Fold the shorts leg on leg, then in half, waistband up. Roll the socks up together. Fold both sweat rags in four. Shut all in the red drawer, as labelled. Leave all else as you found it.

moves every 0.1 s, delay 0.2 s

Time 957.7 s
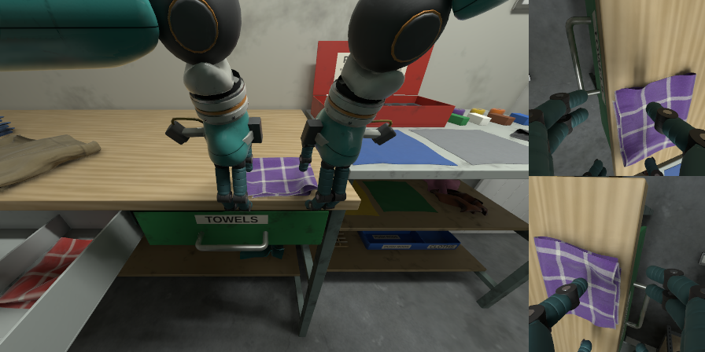C533 R522548321489594533514535407064t500458646i512540647m488540646e584448283 L492548318509594532511467594065t500542646i512460646m488460647e415492280 E500533

L499500500
L500500500
L501501500
R498504500501500500500 L503505498
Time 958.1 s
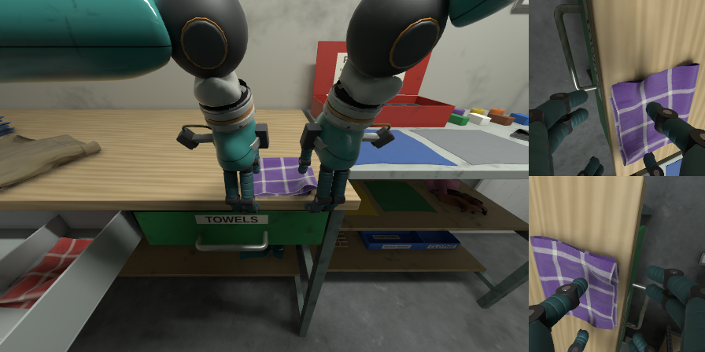C533 R521549321489594533514535407064t500458646i512540647m488540646e584449283 L494550320511594533513465593065t500542646i512460646m488460647e416493280 E500533

R496509500 L504509497501499501500
R497512500502500500500e495507503 L502512498502499501500
R500512501 L501512500503500500500
R500511500502500500500 L500511500
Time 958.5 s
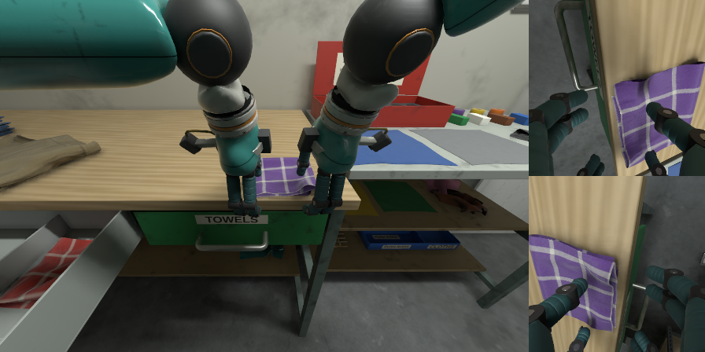C533 R520551321489593534514536408064t500458646i512540647m488540646e583451284 L495552319511593534513465593065t500542646i512460646m488460647e417494280 E500533

R500509500503500500500 L500509500502500500500
R500506500 L500507500
R500504500 L500505500
R500502500
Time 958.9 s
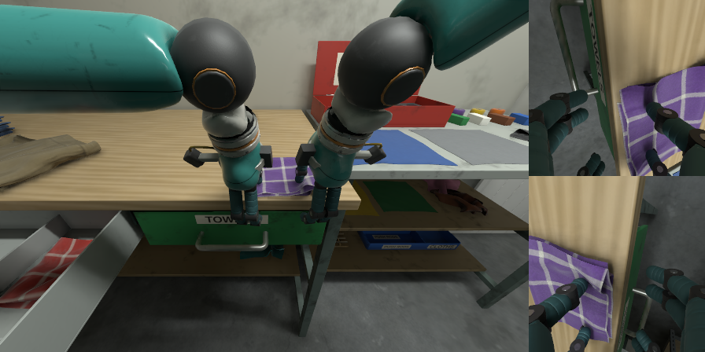C533 R520556321489592538514539409064t500458646i512540647m488540646e582454285 L496557319511592537513462591065t500542646i512460646m488460647e417497279 E500533

hold
hold
R500501500 L500501500
R500502500 L500502500
R500502500
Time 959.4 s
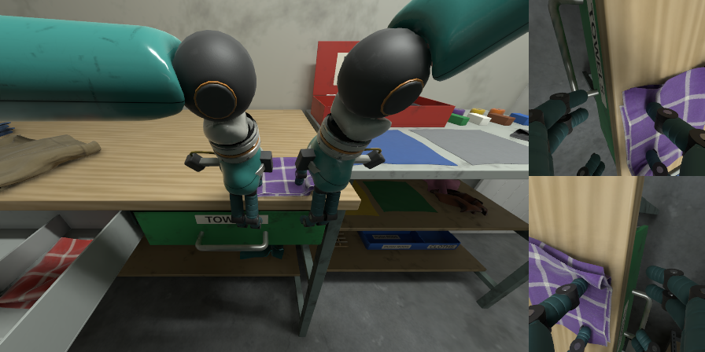C533 R520557321489592538514539409064t500458646i512540647m488540646e582455285 L496558319511592538513461591065t500542646i512460646m488460647e417497278 E500533

hold
hold
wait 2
R501501499502500500500t500508500i500492500m500492500 L500501500503500500500t500492500i500508500m500508500
R501502499504500500500t500512500i500488500m500488500 L500502500505501500500t500488500i500512500m500512500
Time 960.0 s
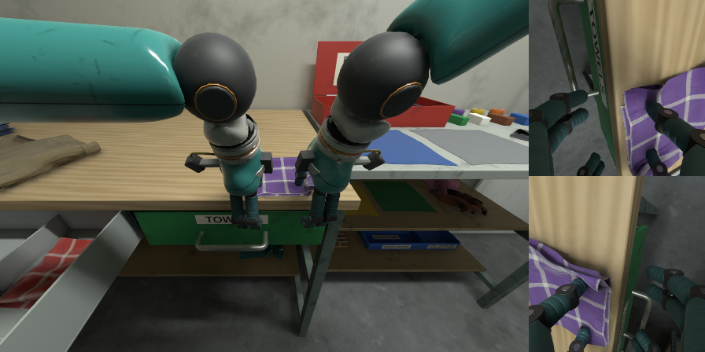C533 R520557321489592538514540409065t500458646i512540647m488540646e582456285 L496558319511592538513461591065t500542646i512460646m488460647e417498278 E500533

R500502498505500501500t500512500i500488500m500488500 L500502499505501500500t500488500i500512500m500512500
R500503497505500500500t500499500i500488500m500488500 L500502498505500500500t500501500i500512500m500512500
R500503497505500500500t500502499i500499500m500499500 L500502498505500500500t500498499i500501500m500501500
R500502497505500500500t500509498i500496499m500497499 L501502498505500500500t500493499i500502500m500502500
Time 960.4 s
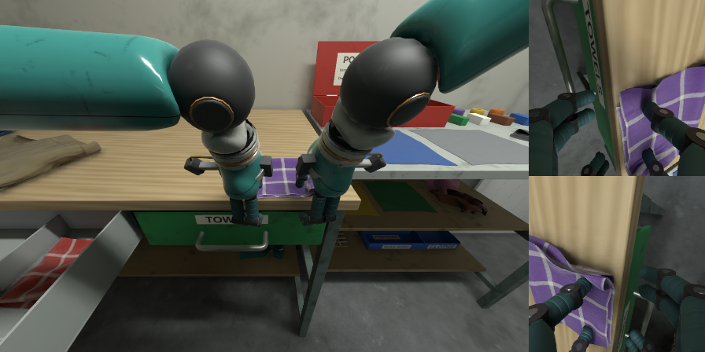C533 R520557321488589543514545412050t500464646i512531647m488531646e583457285 L496558319511589543513455588050t500536646i512470646m488469647e416499278 E500533

R500501498505500500500t500504500i500496500m500497500 L501500498505500500500t500491500i500504500m500505500
R500501498505500500500t500510500 L501500498506500500500t500488500i500505500m500505500
R500501497505500500500t500512500i500496500m500496500 L500501498506500500500t500488500m500505500
R499500497506500500500t500507500i500499500m500499500 L500501498505500500500t500497499i500501500
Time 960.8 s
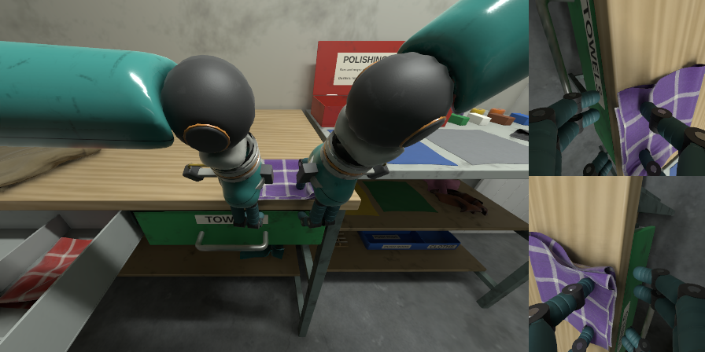C533 R520558320488586550514552416041t500467645i512525646m488526646e584460285 L496559318511586551513448585042t500533646i512474646m488474647e416500277 E500533

R499501497505500500500t500510497i500491498m500492498 L500501497505500500500t500494498i500505499m500505499
R500502497505500500500t500501499i500499500m500498500 L500501497505500500500t500497499i500501500m500501500
R500501497505500500500t500508498i500496499m500496499 L501500498505500500500t500493499i500503499m500503499
R500500497505500500500t500499501i500501501m500502501 L501500498505500500500t500491498i500504499m500504499
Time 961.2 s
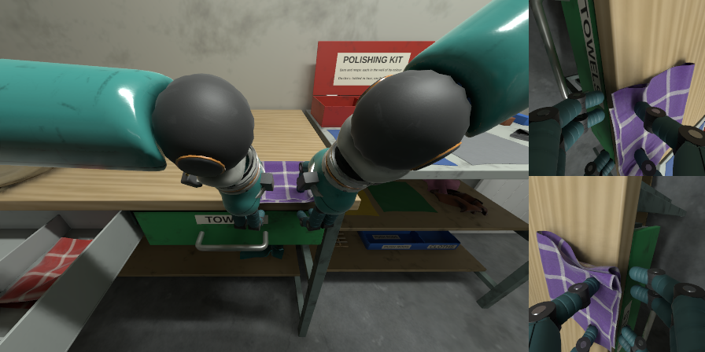C533 R520557319488581557514559420031t500473646i512521646m488522646e585463285 L496559318511581558513441580032t500528645i512478646m488479647e415502276 E500533

Rt500508498i500495499m500496499 Lt500498500i500500501m500499500
R500500500501500500500t500501501i500502501m500501501 Lm500500501
Rt500505499i500497499m500498500 Lt500497500i500501500m500502500
R500501500t500510497i500493498m500493498 Lt500500501i500501500m500500501
